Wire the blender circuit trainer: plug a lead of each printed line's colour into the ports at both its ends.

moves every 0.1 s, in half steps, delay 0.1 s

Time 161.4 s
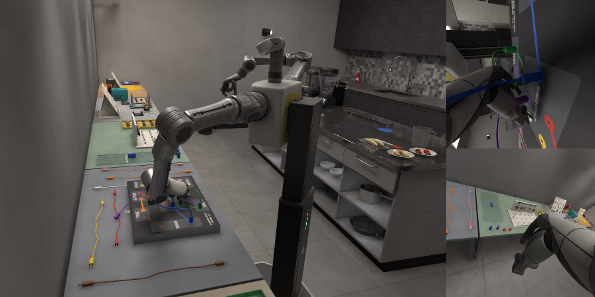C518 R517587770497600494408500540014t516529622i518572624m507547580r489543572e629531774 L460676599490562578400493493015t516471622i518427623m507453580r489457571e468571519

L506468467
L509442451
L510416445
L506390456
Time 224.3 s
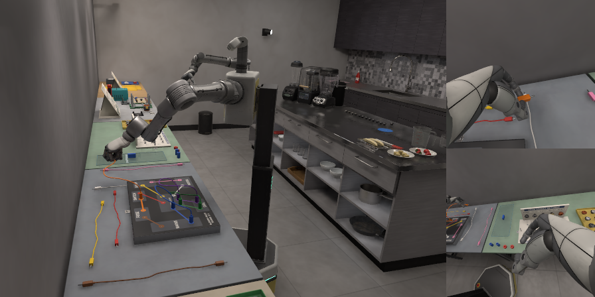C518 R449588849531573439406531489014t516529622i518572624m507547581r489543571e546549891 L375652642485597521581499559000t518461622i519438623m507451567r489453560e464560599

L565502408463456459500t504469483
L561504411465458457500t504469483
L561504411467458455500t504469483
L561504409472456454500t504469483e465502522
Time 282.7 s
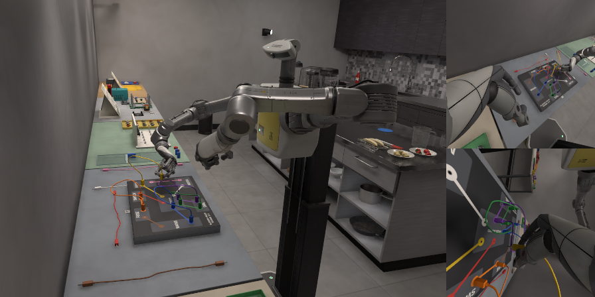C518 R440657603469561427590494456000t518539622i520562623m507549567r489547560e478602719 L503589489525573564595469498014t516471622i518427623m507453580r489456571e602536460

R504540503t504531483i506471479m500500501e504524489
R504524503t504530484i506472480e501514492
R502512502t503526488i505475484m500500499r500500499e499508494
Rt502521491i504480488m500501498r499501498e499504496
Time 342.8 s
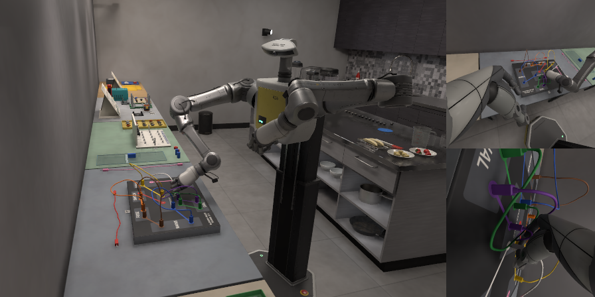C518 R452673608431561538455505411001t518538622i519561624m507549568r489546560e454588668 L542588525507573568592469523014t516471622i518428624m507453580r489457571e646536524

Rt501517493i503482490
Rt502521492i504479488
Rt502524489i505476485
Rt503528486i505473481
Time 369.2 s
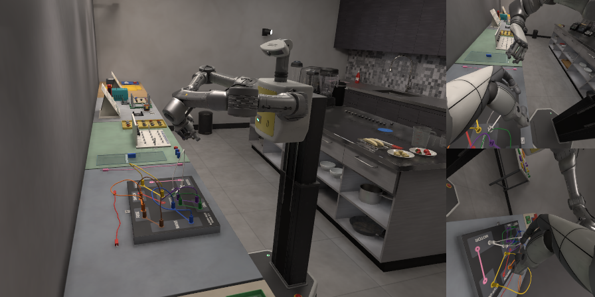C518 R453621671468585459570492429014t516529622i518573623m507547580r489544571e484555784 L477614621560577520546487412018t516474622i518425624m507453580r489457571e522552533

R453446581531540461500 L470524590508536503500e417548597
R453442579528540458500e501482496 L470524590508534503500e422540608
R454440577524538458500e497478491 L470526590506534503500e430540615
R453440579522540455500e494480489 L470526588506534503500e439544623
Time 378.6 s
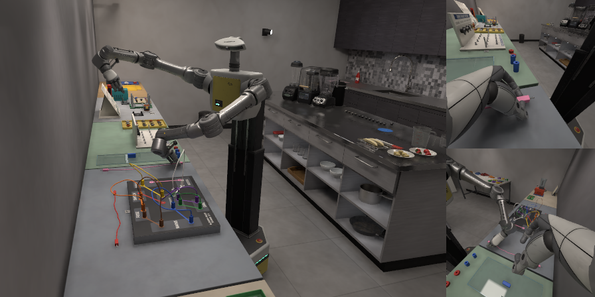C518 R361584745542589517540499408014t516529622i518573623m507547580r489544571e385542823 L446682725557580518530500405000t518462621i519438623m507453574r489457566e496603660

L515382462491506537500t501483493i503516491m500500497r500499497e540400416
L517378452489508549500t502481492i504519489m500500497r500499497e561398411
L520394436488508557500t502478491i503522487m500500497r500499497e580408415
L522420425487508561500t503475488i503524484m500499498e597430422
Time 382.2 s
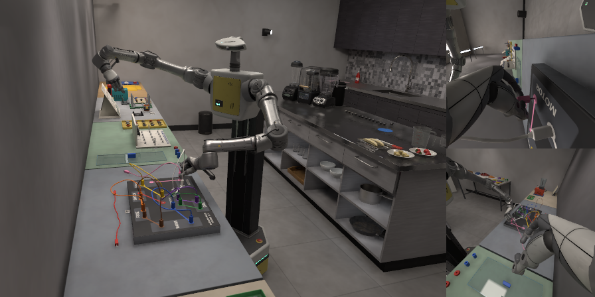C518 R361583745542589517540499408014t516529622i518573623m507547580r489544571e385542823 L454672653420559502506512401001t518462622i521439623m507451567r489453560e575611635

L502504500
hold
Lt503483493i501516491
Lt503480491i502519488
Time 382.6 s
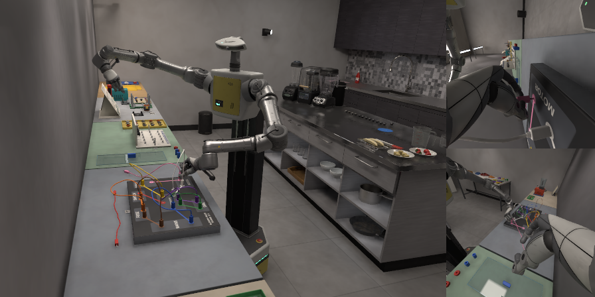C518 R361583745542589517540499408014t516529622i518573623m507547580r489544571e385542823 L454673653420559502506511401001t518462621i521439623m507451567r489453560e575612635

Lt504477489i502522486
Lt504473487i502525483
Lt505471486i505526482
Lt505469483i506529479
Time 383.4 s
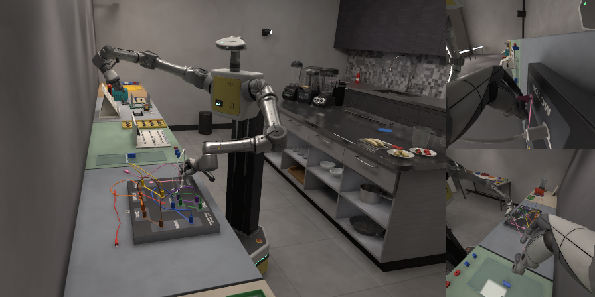C518 R361583745542589517540499408014t516529622i518573623m507547580r489544571e385542823 L454674653419559502506511401000t518461621i519439623m507451567r489453560e574613636

L502524502t505469483e487510504
L502526502t504469484i507529478e489510504
L500520502t504469484i507529479
Lt504469484
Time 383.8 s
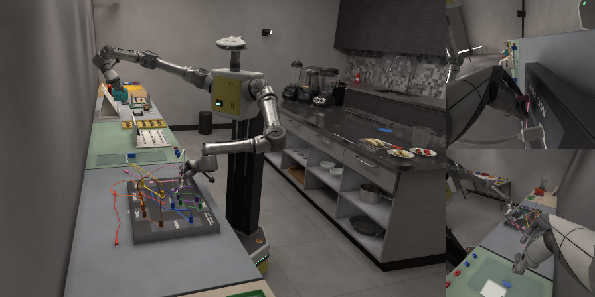C518 R362583745542589517540499408014t516529622i518573623m507547580r489544571e385542822 L454676653420560502506511401001t518462621i519439623m507451567r489453560e573613636

Lt504469484
Lt504469484
Lt504469485
L502512502t504469485
L504502503t504469485
L504496503t504469484
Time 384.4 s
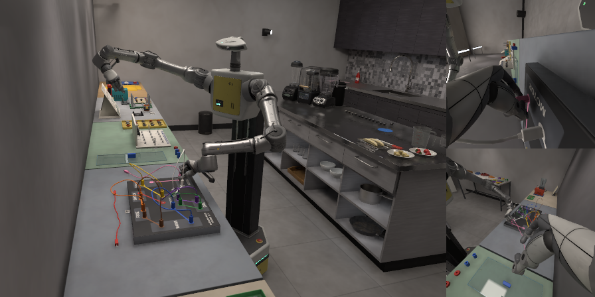C518 R361584745542589517540499408014t516529622i518573623m507547580r489544571e385542822 L454676653420560502506511401000t518462621i519439623m507451567r489453560e573613636

L504494503t504469484
L504496503t504469484
L504500503t504470485i507528480
L504502503t503474488i506524484r500500499
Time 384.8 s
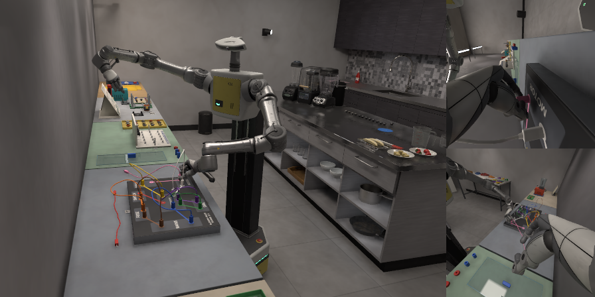C518 R361583745542589517540499408014t516529622i518573623m507547580r489544571e385542823 L454676653420560502506511401000t518462621i519439623m507451567r489453560e574613636

Lt502480491i504520488m500499498
Lt502481492i504518489m500500499
Lt502478490i504521487
L502498500t503474488i505524484m500501501r500500501
R504498501 Lt503474488
Lt503474488m500500501
Lt503475488
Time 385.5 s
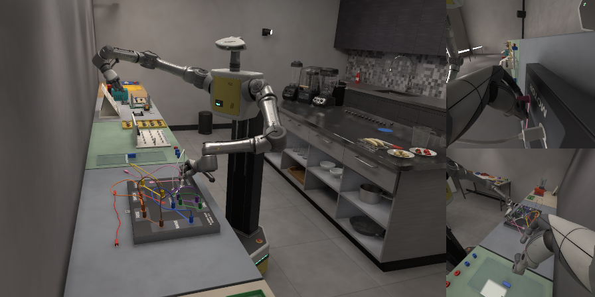C518 R361583745542589517540499408014t516529622i518573623m507547580r489544571e385542823 L454676653420560502506511401000t518462621i520439623m507451567r489453560e574613636

Lt503476489i505523485
L502500500t501488496i502512494
L504502501t500499500i501500500
L504502503t500501500i500499500
Li500499500
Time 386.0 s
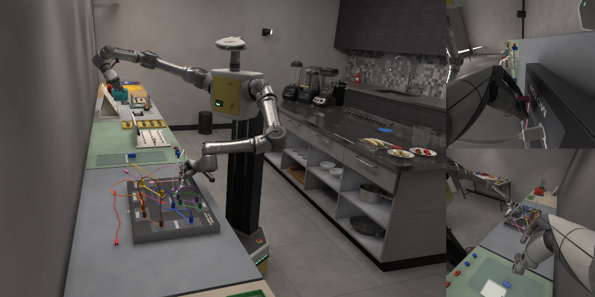C518 R361583745542589517540499408014t516529622i518573623m507547580r489544571e385542823 L454676653420560502506511401001t518462622i520438623m507451567r489453560e574613636

Lt500501500i500499500
Lt500501500i500499500
Lt499505500i499494500m500501501r500501501
Lt498510500i498490500m500501506r500502505
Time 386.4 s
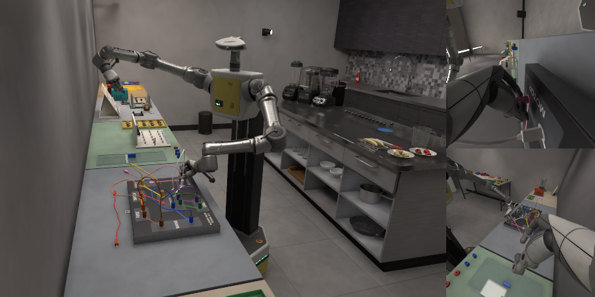C518 R361583745542589517540499408014t516529622i518573623m507547580r489544571e385542823 L454676653420560502506511401004t517465622i520436623m507451567r489453560e574613636

Lt498510500i498490500m500502508r500501505
Lt499506500i499493500m500502508r500501506
Lt500501500m499500507r500501506
hold
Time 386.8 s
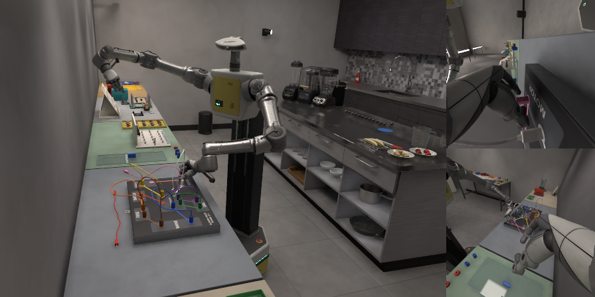C518 R361583745542589517540499408014t516529622i518573623m507547580r489544571e385542823 L454676654420560502506511401018t516474622i518426623m507453575r489454565e574613636

Lm500499503r500502504
Lm500500502r500501502
L502500500
hold
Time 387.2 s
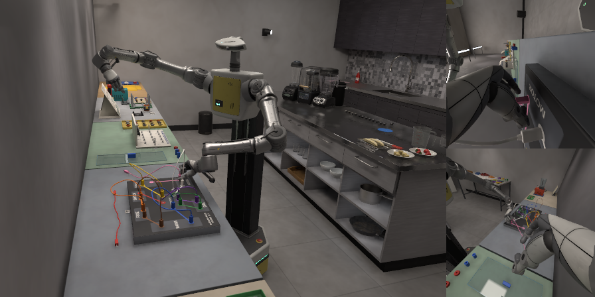C518 R361583745542589517540499408014t516529622i518573623m507547580r489544571e385542823 L454676654420560502506511401018t516474622i518425623m507453580r489457571e574613636

L514490501
L533474500
L549452499
L559430499e559448488
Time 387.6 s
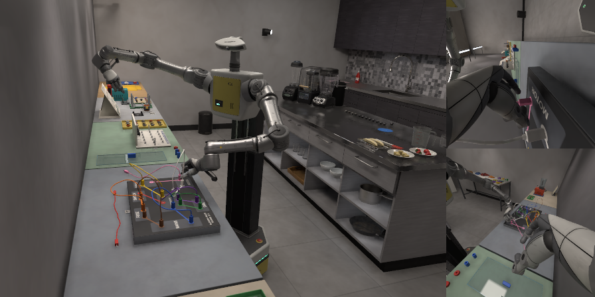C518 R361584745542589517540499408014t516529622i518573623m507547580r489544571e385542823 L458673653420560502506511401018t516474622i518425623m507453580r489457571e577612636

L551406499e552432483
L531386499e536428482
L512376502e522426482
L504372501e513428484
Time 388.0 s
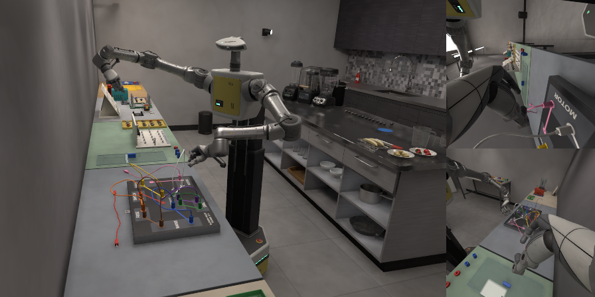C518 R362583745542589517540499408014t516529622i518573623m507547580r489544571e385542823 L467653653420560501507511401018t516474622i518425623m507453580r489457571e589598633

L504376501e510432488
L504386501e508442491
L504406503e503456494
L504432503e501470496
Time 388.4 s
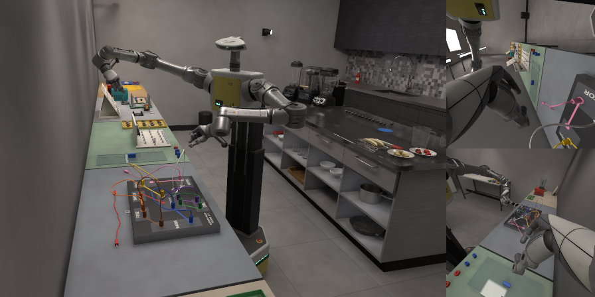C518 R361583745542589517540499408014t516529622i518573623m507547580r489544571e385542822 L467628653420560501507511401018t516474622i518425623m507453580r489457571e592582630

L502460500e496486497
L502484500e500496498
hold
hold
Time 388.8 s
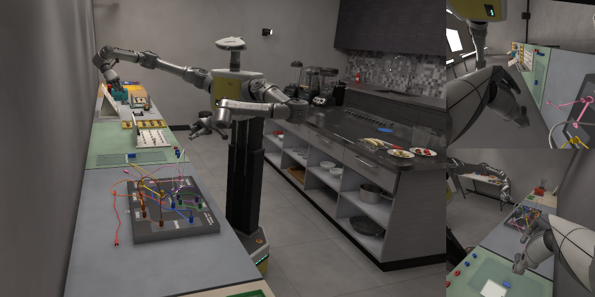C518 R361583744542589517540499408014t516529622i518573623m507547580r489544571e385542822 L467620653420560502506511401018t516474622i518425623m507453580r489457571e593577630

hold
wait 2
L500500500
hold
hold
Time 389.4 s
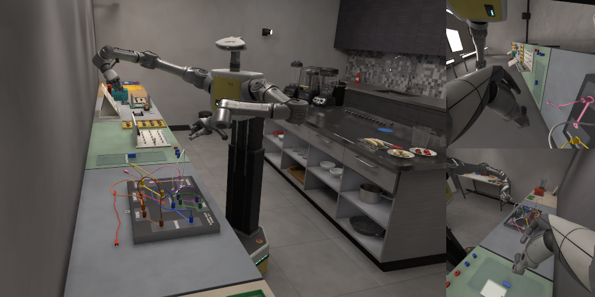C518 R361583745542589517540499408014t516529622i518573623m507547580r489544571e385542822 L467621653420560502506511401018t516474622i518425623m507453580r489457571e593577630

hold
B499500498
B494502488
B485504471
B476507454
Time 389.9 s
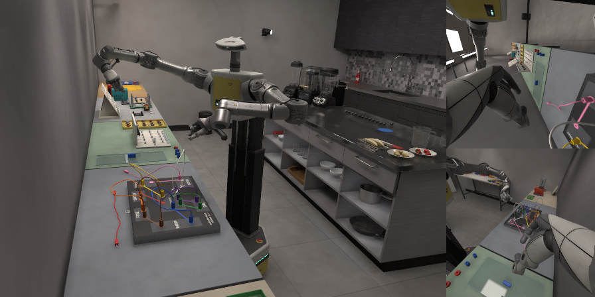C518 R361584747542589517539500408014t516529622i518573623m507547580r489544571e387542825 L466621654420560503505512401018t516474622i518425623m507453580r489457571e592577629

B470509443
B467510438
B469509440
B474507450
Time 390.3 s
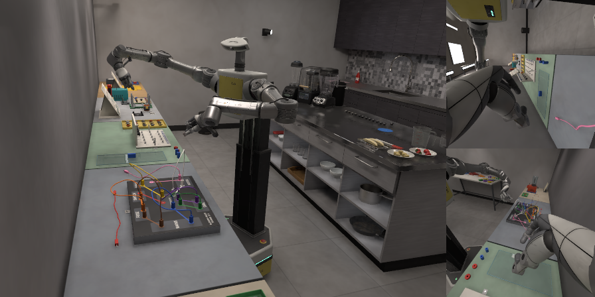C518 R370583781544589510524499403014t516529622i518573623m507547580r489544571e407542854 L459620673422560515489511401018t516474622i518425623m507453580r489457571e579577628

B483505466
B492502485
hold
hold
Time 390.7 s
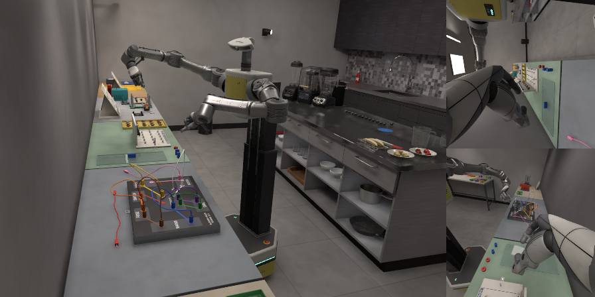C518 R379583803545589505513499401014t516529622i518573623m507547580r489544571e422542870 L456620686424560524479511403018t516474622i518425623m507453580r489457571e569578629

hold
hold
hold
hold
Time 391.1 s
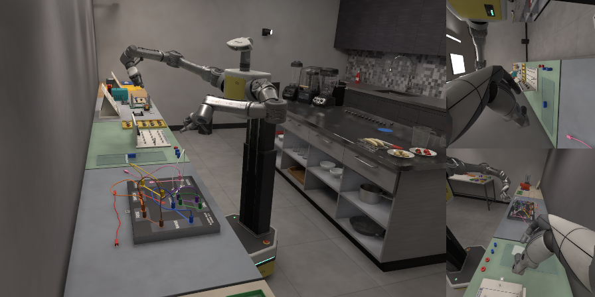C518 R378584802545589506513499401014t516529622i518573623m507547580r489544571e422542870 L455621685424560524479511403018t516474622i518425623m507453580r489457571e570577629

hold
hold
hold
L502500500500500498500
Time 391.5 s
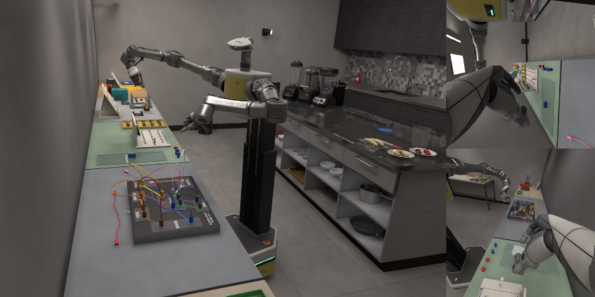C518 R378583802545589506513499401014t516529622i518573623m507547580r489544571e422542870 L455621685424560524479511403018t516474622i518425623m507453580r489457571e570578629

R506496503 L502504502501498494500
L500512502500496490500e486516501
L496518499501494486500e483528503
L492524499501492482500e477530504
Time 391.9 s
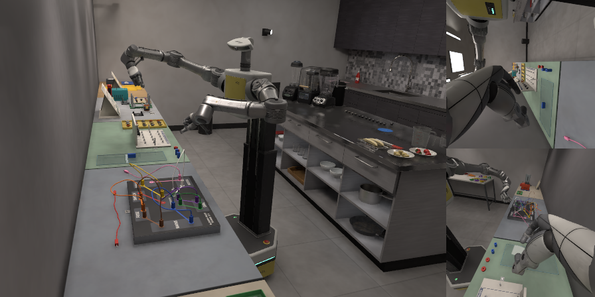C518 R378583802545589505513499401014t516529622i518573623m507547580r489544571e422542871 L455622685426563523481513403018t516474622i518425623m507453580r489457571e569578629

L490528500502490478500e471530505
L488532500500488476500e473534505
L486536499501484474500e466538508
L484540499501480470500e466542510
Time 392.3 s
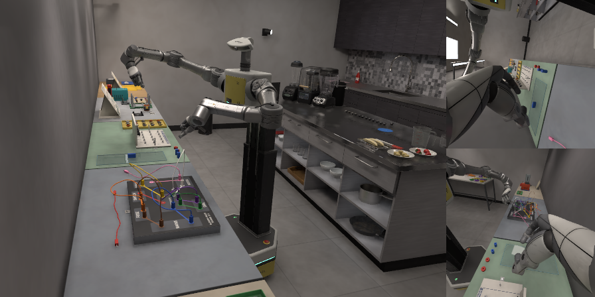C518 R378583802545589506513499401014t516529622i518573623m507547580r489544571e422542870 L452630685437575518491516402018t516474622i518425623m507453580r489457571e563587630

L480542498502474466500e461548513
L478540498500470465500e458552517
L476542498500464465500e460554519
L472542499502458466500e459556523
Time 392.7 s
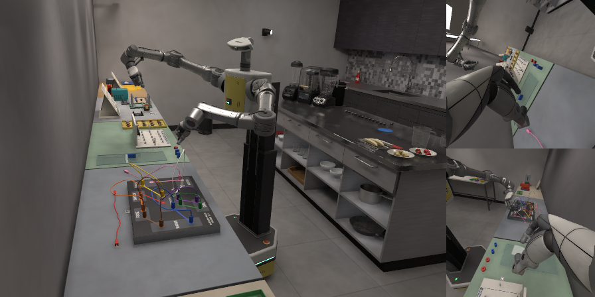C518 R378583802545589506513499401014t516529622i518573623m507547580r489544571e422542870 L448640684455589509515517403018t516474622i518425623m507453580r489457571e555597633

L469540501502452466500e456560529
L465536502504446466500e455560533
L463534503505440470500e457560537
L460532505507436473500e458562541
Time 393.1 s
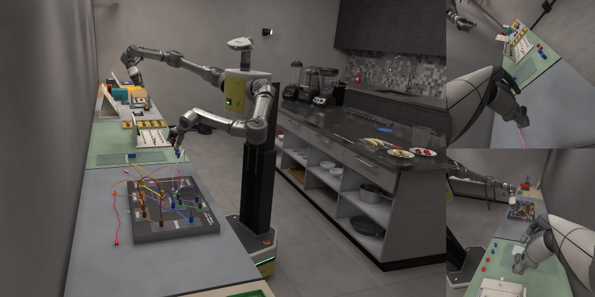C518 R378583802545589505513499401014t516529622i518573623m507547580r489544571e422542871 L442649684479598500552511415018t516474622i518425623m507453580r489457571e547609639

L460526507508432477500e460562544
L458522507509426481500e461562548
L456516508513424486500e462560552
L455512510516420491500e464556554
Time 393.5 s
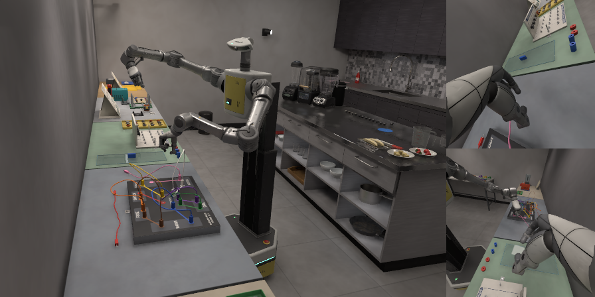C518 R378583802545589506513499401014t516529622i518573623m507547580r489544571e422542871 L434654685495600500584504446018t516474622i518425623m507453580r489457571e541619646

L457508511517420495500
L458504509518420499500
L460500509520420504500e469548559
L464494508521422510500e472540556
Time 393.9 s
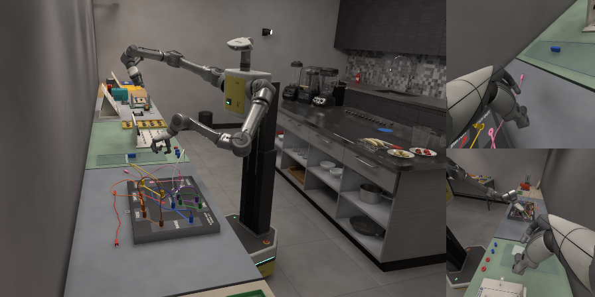C518 R378583802545589505513499401014t516529622i518573623m507547580r489544571e422542871 L424657687498599512600502502018t516474622i518425623m507453580r489457571e534631658

L468490506520424514500e475538559
L471488505521428516500e475534559
L475486504521432518500e476530557
L479484502519438520500e478528553
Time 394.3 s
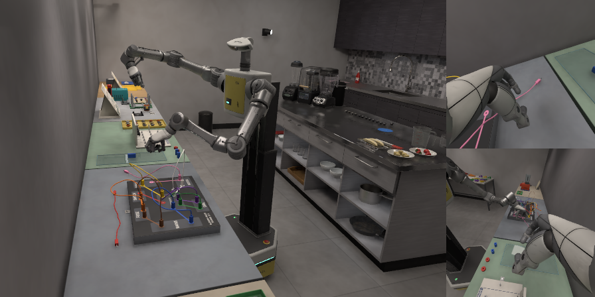C518 R378583802545589505513499401014t516529622i518573623m507547580r489544571e422542871 L416655689480595522583505555018t516474622i518425623m507453580r489457571e529639670

L486482501519444520500e481522547
L490482500517450519500e484518544
L492482499515456519500e485514540
L496484499513462517500e488512534
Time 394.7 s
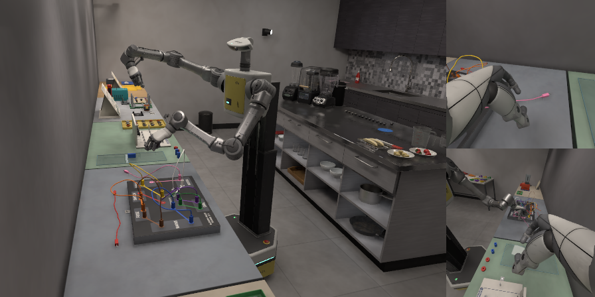C518 R378583802545589505513499401014t516529622i518573623m507547580r489544571e422542871 L411651689458588522552504585018t516474622i518425623m507453580r489457571e525644680

L498486500509468516500e489510528
L500488498508476514500e490506523
L500490500506482509500e491504517
L502492498503490505500
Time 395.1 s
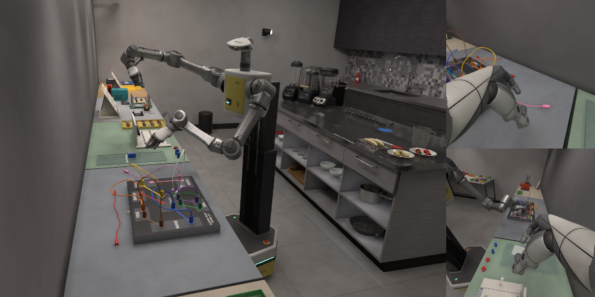C518 R378583802545589505513499401014t516529622i518573623m507547580r489544571e422542870 L409648689443580518530501595018t516474622i518425623m507453580r489457571e524647686

L504496501500496502500
hold
hold
L484512497500506500500e493486484
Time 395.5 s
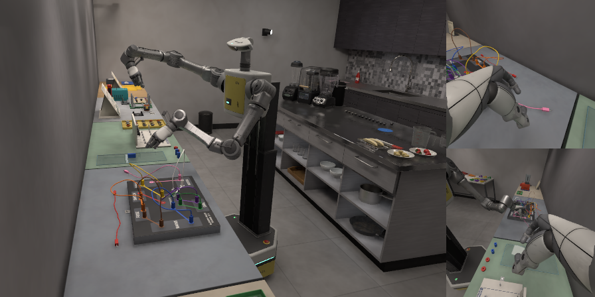C518 R378583802545589505513499401014t516529622i518573623m507547580r489544571e422542870 L409647689441579516526500597018t516474622i518425623m507453580r489457571e523647687

L465528494500512500500e486480477
L443546488500518500500e479478482
L429564487502524500500e474478489
L421578488502530502500e468472488
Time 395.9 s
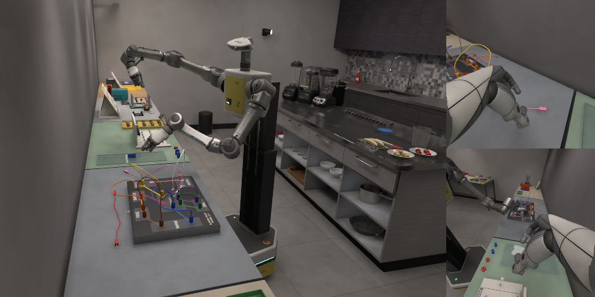C518 R378583802545589505513499401014t516529622i518573623m507547580r489544571e422542870 L402653688442579520533500594018t516474622i518425623m507453580r489457571e521644684

L423586490500534502500e460464483
L432590492500534502500e457464492
L446586494502530502500
L468566498502518502500
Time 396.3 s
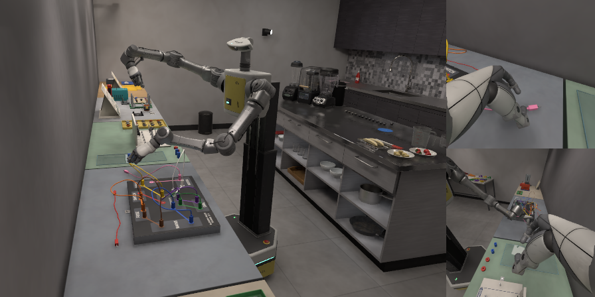C518 R378583802545589506513499401014t516529622i518573623m507547580r489544571e422542871 L385671687449579533554500584018t516474622i518425623m507453580r489457571e514637682

L486544499
L498526502
L500516502
hold
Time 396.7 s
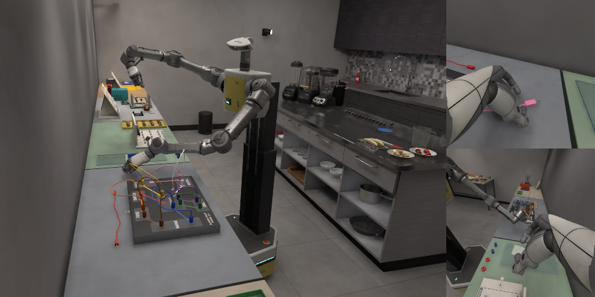C518 R378583802545589505513499401014t516529622i518573623m507547580r489544571e422542871 L380683687451579538561500580018t516474622i518425623m507453580r489457571e510636686

L502502498
hold
hold
L495506507t500499500i500501500
